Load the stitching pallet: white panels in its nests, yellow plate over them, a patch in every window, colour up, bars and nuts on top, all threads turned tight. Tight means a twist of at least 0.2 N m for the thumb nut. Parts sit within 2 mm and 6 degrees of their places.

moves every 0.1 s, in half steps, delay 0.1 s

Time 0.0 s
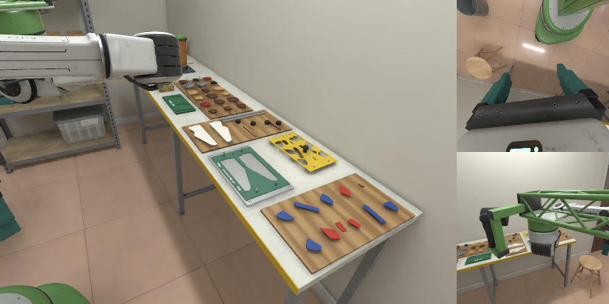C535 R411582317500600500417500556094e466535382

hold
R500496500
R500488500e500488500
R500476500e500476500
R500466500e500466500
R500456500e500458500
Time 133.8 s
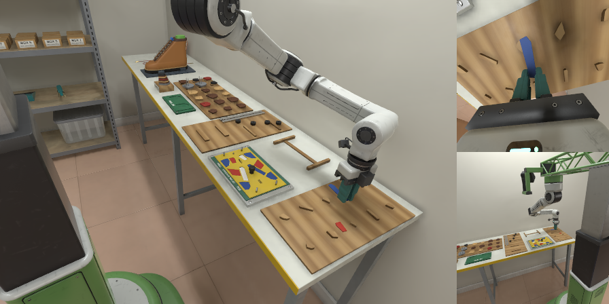C535 R589633389501600500595499531014e542557458

R389502546501508502500e420490563
R389502546501508502500
R389500546501508502500
R389500546501508502500
R390500548500508500500
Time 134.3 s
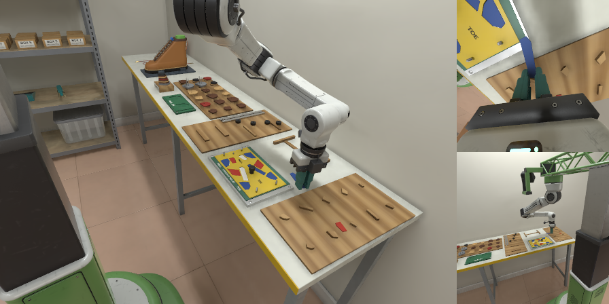C535 R562633400501600500597499525014e524554471

R390500548500508500500
R389500546501508502500
R394500542501508502500
R411502536499506503500
R432508529499504503500
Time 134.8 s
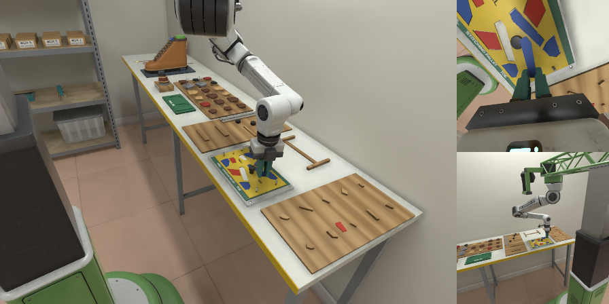C535 R533633413501600500598499517014e499544483

R457518517
R481528507
R494530502
R500526500
R500516500
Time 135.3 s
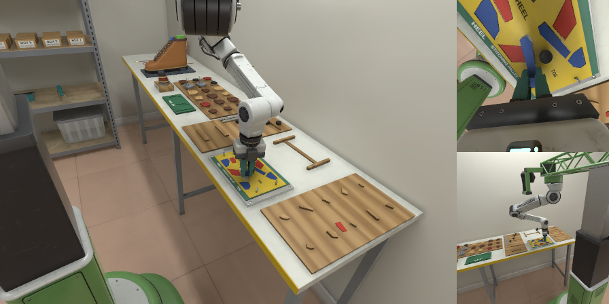C535 R523638417500600500599500516014e491541484

R502508499
hold
R500500500
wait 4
R500500500
hold
hold
R500504500
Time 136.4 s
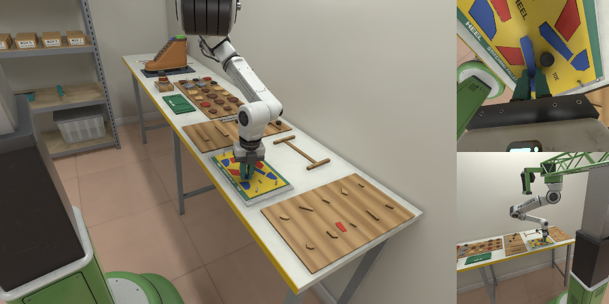C535 R523641417500600500599500516014e491543483

R500506500
R500506500
R500506500
hold
hold
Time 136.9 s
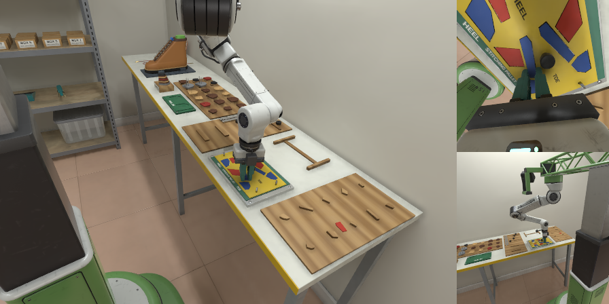C535 R523642417500600500599500516014e491544483

hold
R500500500500502500510
R500500500500502500507
hold
hold
hold
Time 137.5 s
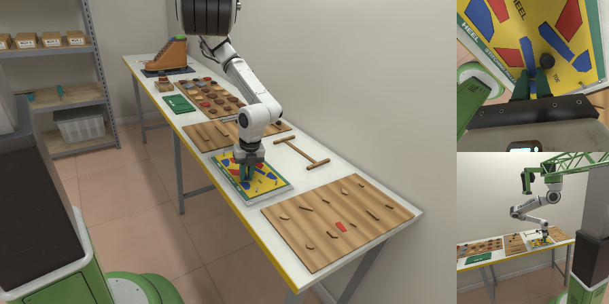C535 R523642417500600500599500515021e491543483

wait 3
R500492500
R499484498500498500521
R505472496500496500500
R516462490500490500500
R535462475500474500500
